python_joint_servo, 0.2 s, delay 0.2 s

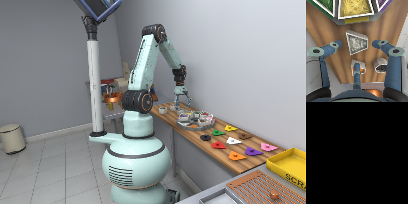R joints 14 18 110 3 41 -115, 421 -108 67, 1 0 -100, -15 99 -1, 82, tips 0 -49 147, 43 25 147, -42 25 147. Torso joints 217. Camera -854 -420 512, 88 36 -29, 36 -93 -9
arm.servo_j([0.241, 0.321, 1.928, 0.060, 0.714, -1.999])
arm.gripper.move(0.082)
arm.move_thumb(0.000, -0.049, 0.147)
arm.move_index(0.043, 0.025, 0.147)
arm.move_middle(-0.042, 0.025, 0.147)
torso.move(0.217)

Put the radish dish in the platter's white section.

arm.servo_j([0.241, 0.367, 1.949, 0.075, 0.653, -2.032])
arm.gripper.move(0.080)
arm.move_index(0.043, 0.024, 0.147)
arm.move_middle(-0.041, 0.024, 0.147)
